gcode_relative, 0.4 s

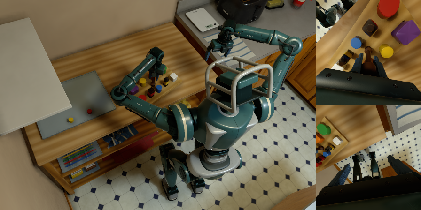R 386 -124 291, 1 0 -100, 0 -100 0, 110. L 451 205 109, 1 -1 -100, 58 81 0, 30. Base. Camera -404 555 1299, 47 -23 -85, -29 -95 10

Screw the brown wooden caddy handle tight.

T2 G91 G1 X0.0 Y0.0 Z0.0 A0.0 B0.0 C0.0 S45.3
